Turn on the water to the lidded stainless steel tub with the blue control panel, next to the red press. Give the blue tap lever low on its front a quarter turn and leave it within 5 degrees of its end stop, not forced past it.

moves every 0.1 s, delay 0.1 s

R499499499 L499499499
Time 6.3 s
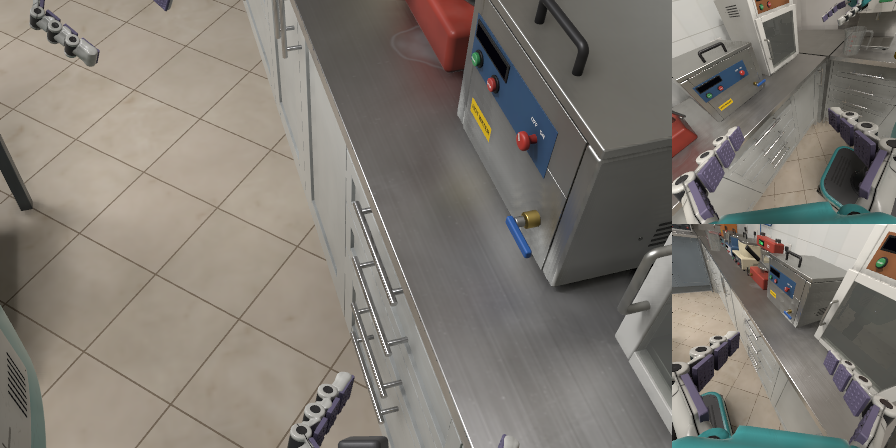C551 R514631311535540584592503460116e437530277 L441629429576544451447498415116e386527401

R502502506498499498500
R506506516496499495488
R512513531492497491500
R517519545489496488471
R519524555486496485500
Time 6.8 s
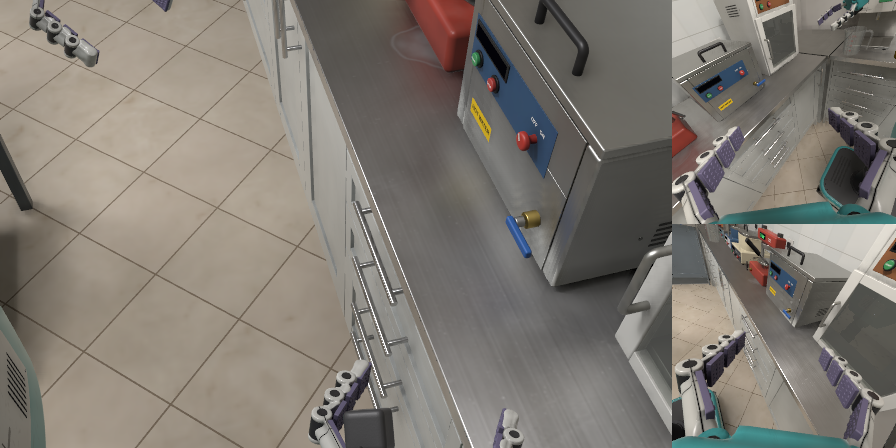C551 R517634317536543583592496462100e438531279 L441629429576544451447498415116e386527401

R521527560485495484478
R520528561484495483500 L499498500
R521529561484495483475
R520530560484495482500
R521530560484495482475
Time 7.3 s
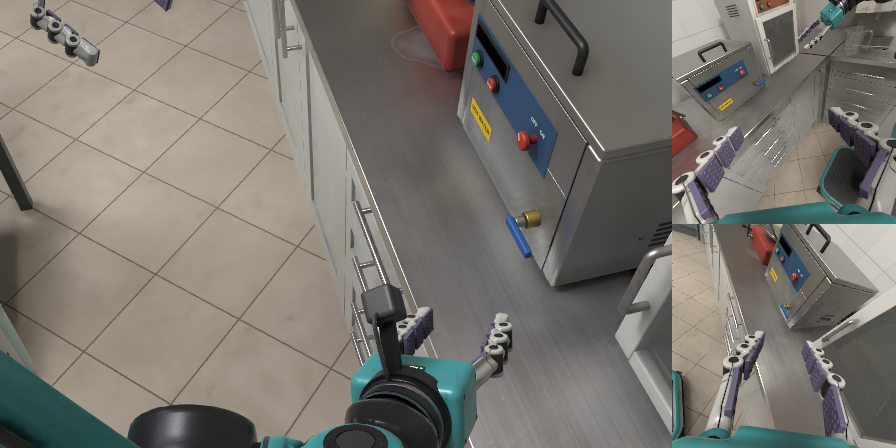C551 R526646340540552575591469472051e447534289 L441629429576544451447498415116e386527401

R520530559483495482500
R521530558483495482493
R520530555483494481500
R520530552483494481500
R521529547483494481500
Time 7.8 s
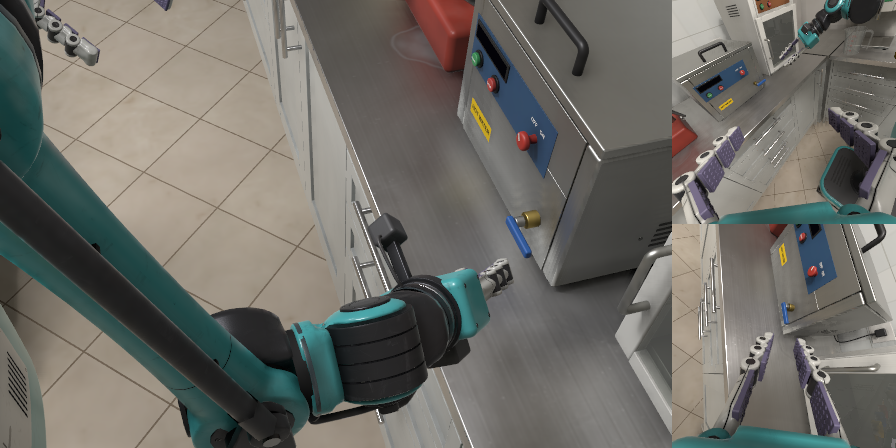C551 R536658363548558565582444489032e457542304 L441629430576544451447498415116e386527401

R521528543484495482500
R520524536485495483500
R517521529486496485500
R514515520489496488500
R510511513491497491500
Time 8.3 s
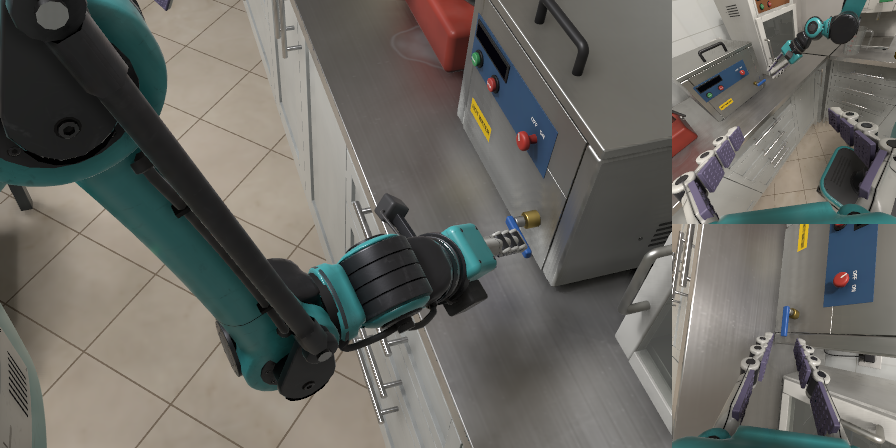C551 R544669378557560556568427509032e463552318 L441629430576544451447498415116e386527401

R507506507494498494500
R504503503497499496500
R501500501
hold
hold
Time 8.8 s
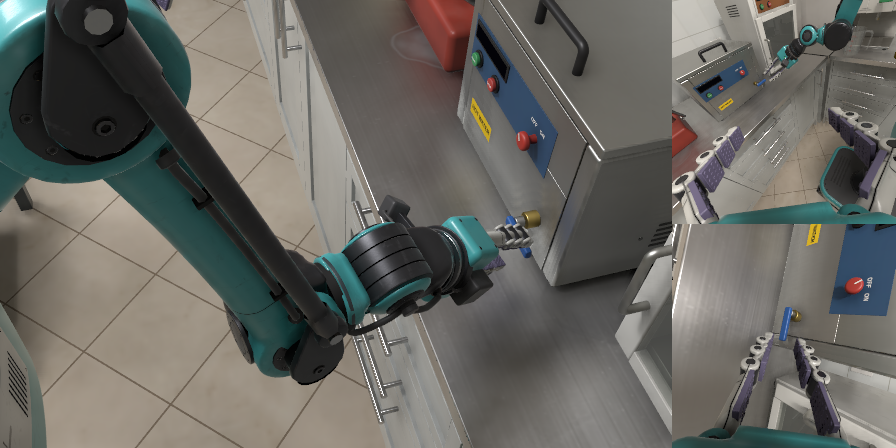C551 R547672381560560553562423516032e464556322 L441629430576544451447498415116e386527401

hold
hold
hold
R500498498
R499497497
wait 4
R505504504
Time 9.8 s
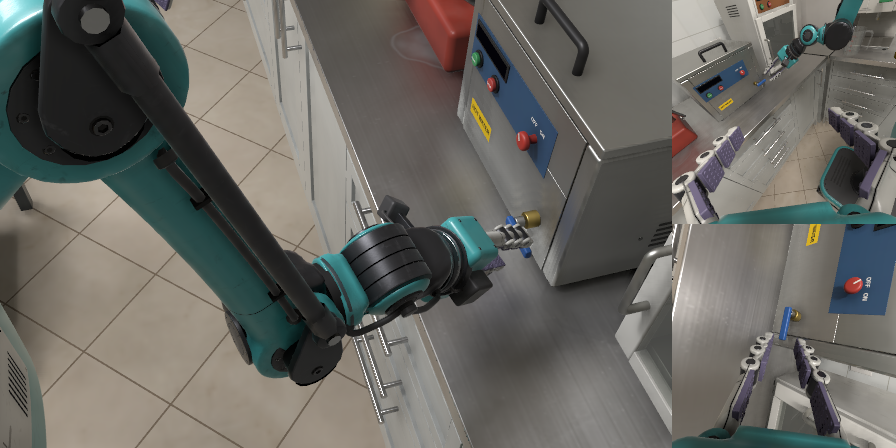C551 R547672381560559553562423515032e464555322 L441629430576544451447498415116e386527401

R510509509
R514514514
R516516515
R514514514
R511511510500500500468
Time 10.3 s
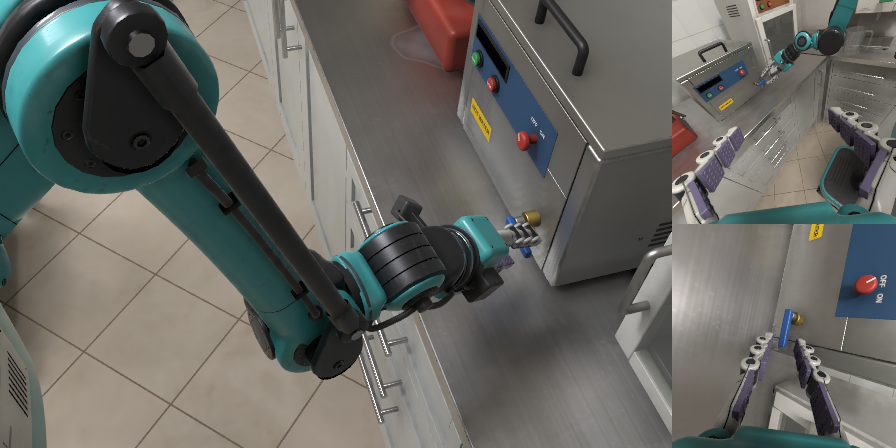C551 R552676385560559553562423515032e467560325 L441629430576544451447498415116e386527401

R507507506
R503503503
hold
hold
hold
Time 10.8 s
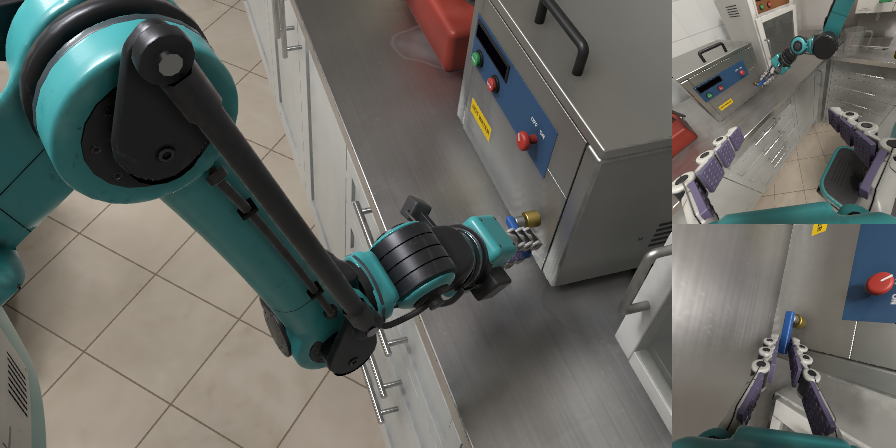C551 R554679387560559553562423515015e469564326 L441629429576544451447498415116e386527401

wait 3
R501497501496500499500
R500495501492500498500
R500491502486500496500
R500487503481499494500
R499484504477499493500
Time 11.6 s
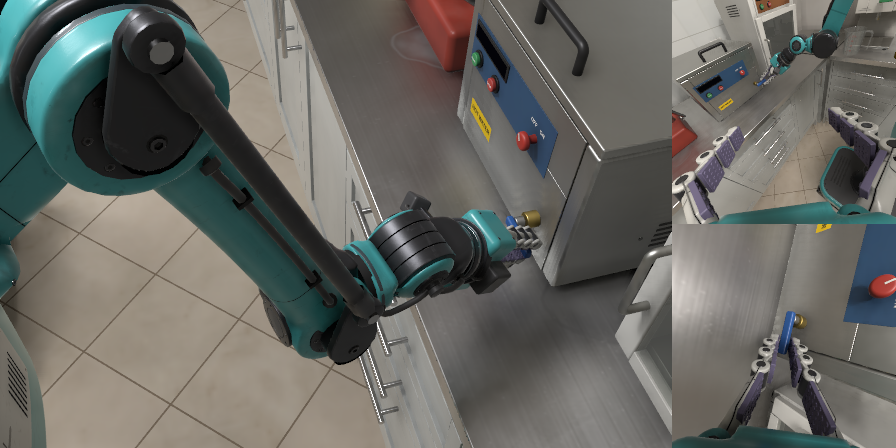C551 R554679387561562549562424520015e467562327 L441629430576544451447498415116e386527401

R499483506476498492500
R498483507476498492500
R498484507477497491500
R498485508477497491500
R498485509477497491500
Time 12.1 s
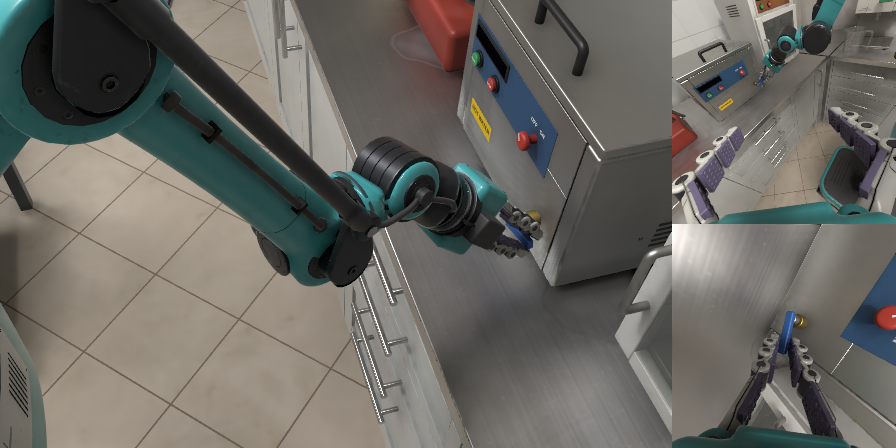C551 R554675389566571525558431544015e460558332 L441629429576544451447498415116e386527401

R498486510477497492500
R497487510477497492500
R497488511477497492500
R497488512476497492500
R497489512476497492500
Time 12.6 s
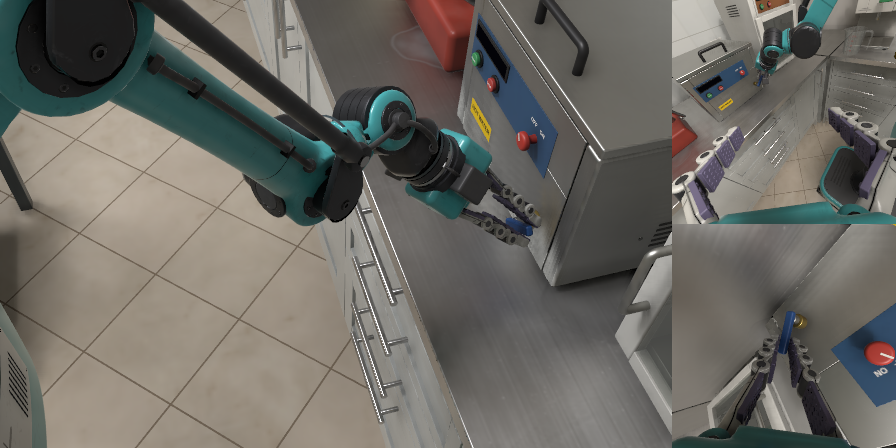C551 R553672391572570502552445565015e456560339 L441629429576544451447498415116e386527401

R497490513476496493500
R497491513476496493500
R497492514476496493500
R497493514476497493500
R496494514476497493500
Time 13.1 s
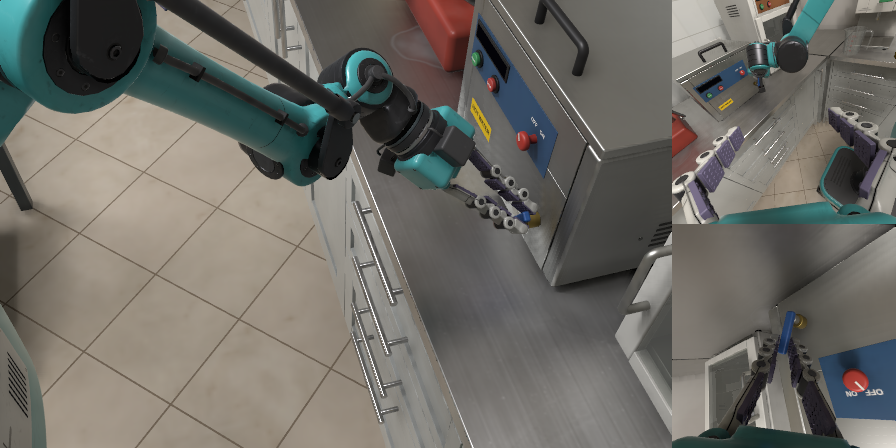C551 R552670394577561480549466580015e454568348 L441629429576544451447498415116e386527401

R496495515476497493500
R496496515476497493500
R497497514478497494500
R497498513481497495500
R498498511485497497500
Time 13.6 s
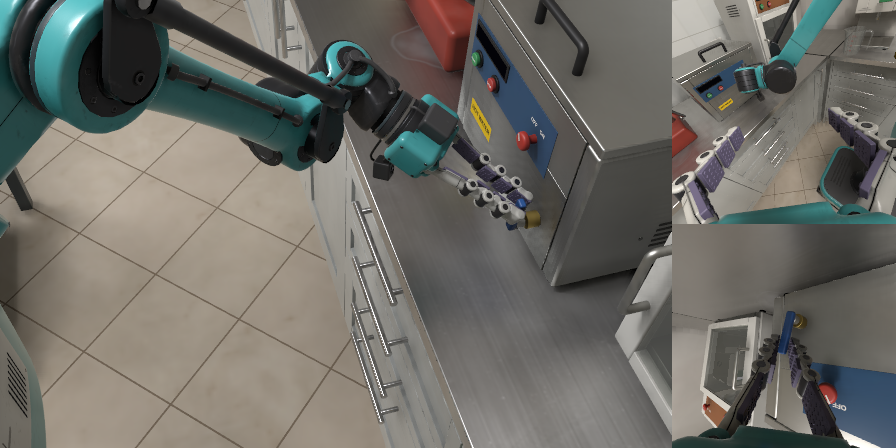C551 R551670398581544462547490588015e453581357 L441629429576544451447498415116e386527401

R498498509489497498500
R498498508493497499500
hold
R499498506
hold
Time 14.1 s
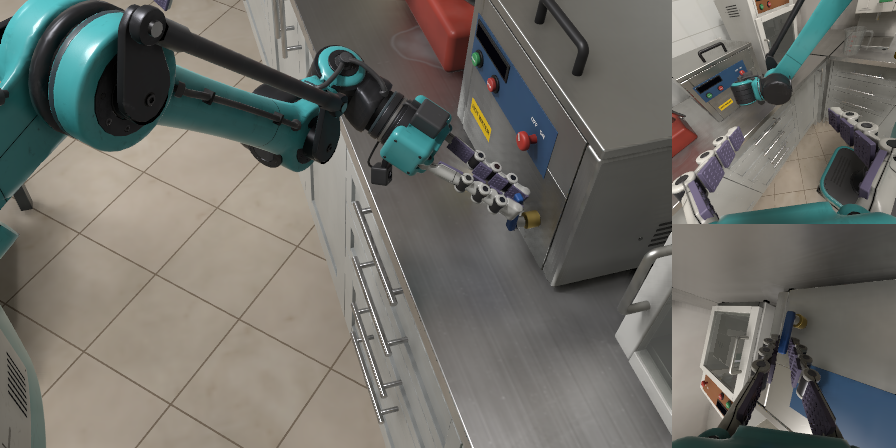C551 R551670400583536456547501589015e452588360 L441629429576544451447498415116e386527401

hold
R500498501501497501517
R501498498503497502500
R499497497504497502500
R495495496
R485490498
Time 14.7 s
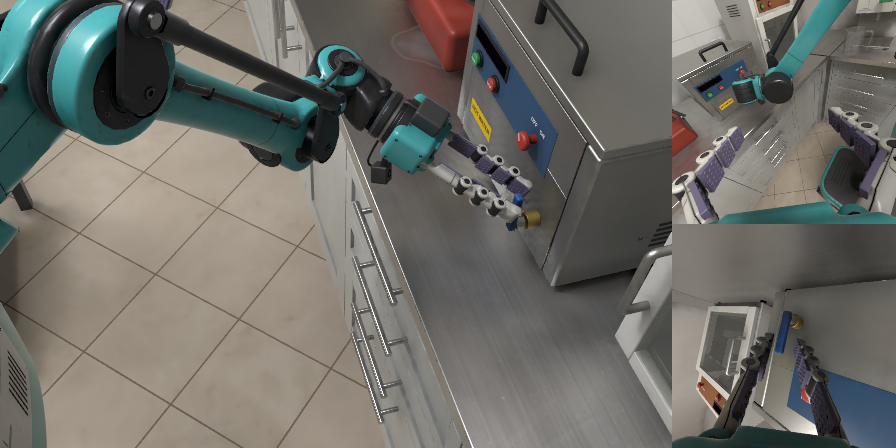C551 R551670401583537459544500590032e452586359 L441630430576543451447498415116e386527401

R475484501500500500508
R467479499
R463475493500500500525
R463473485
R466473478500501500528
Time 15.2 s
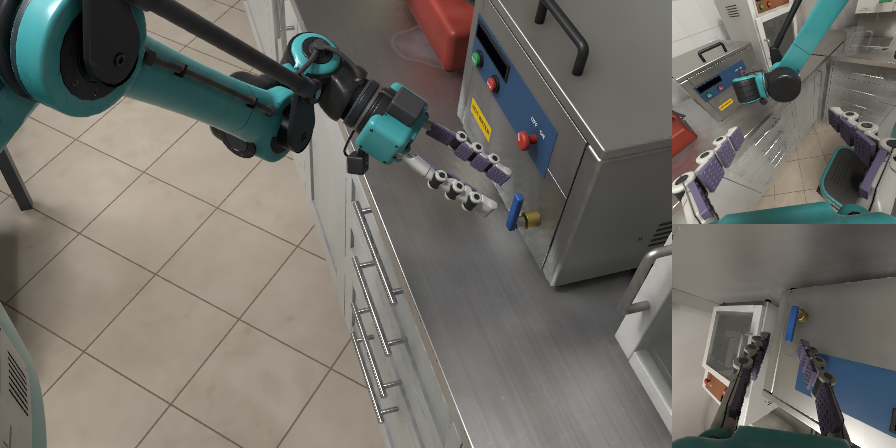C551 R542664400583538460544499590052e447577358 L441629430576543451447498415116e386527401

R472477477
R479481479
R488488485
hold
R497496496500500500500
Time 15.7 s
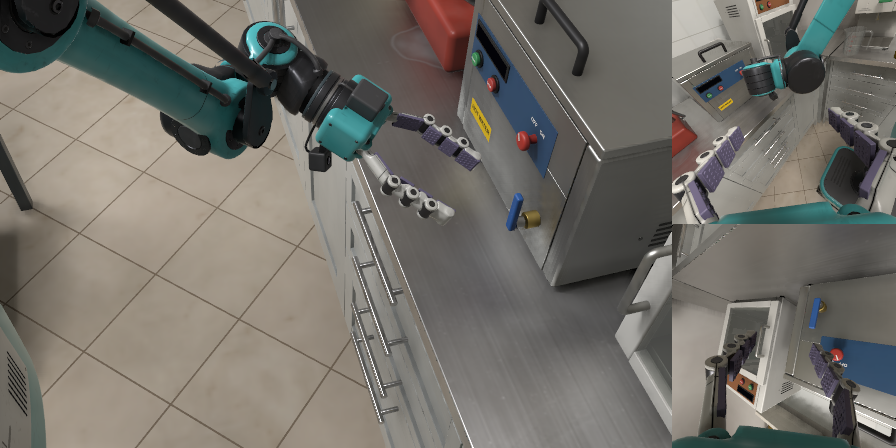C551 R531656393583538460544499590080e442565354 L441629429576543451447498415116e386527401

hold
R499498498
hold
hold
hold
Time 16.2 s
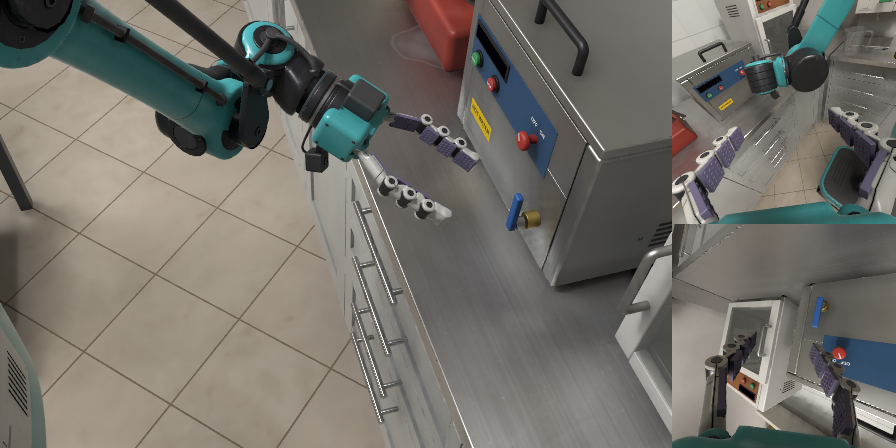C551 R531656392583538460544499590080e442565354 L441629430576544451447498415116e386527401

hold
hold
hold
hold
hold
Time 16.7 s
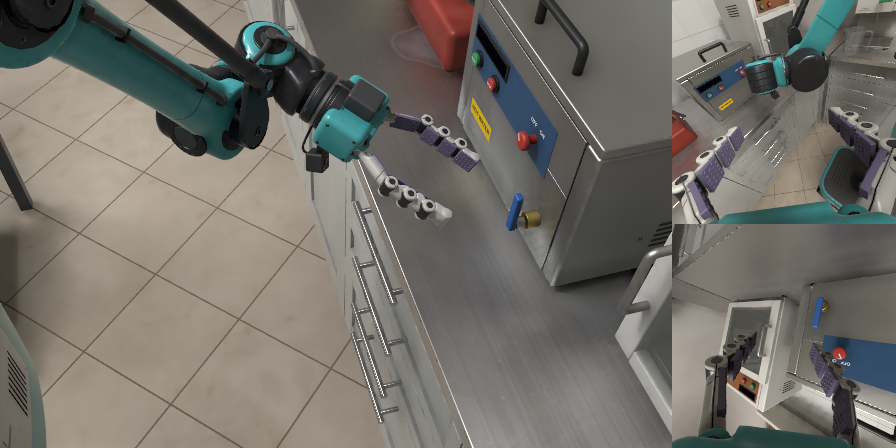C551 R531656392583538460544499590080e442565354 L441629430576544451447498415116e386527401

done
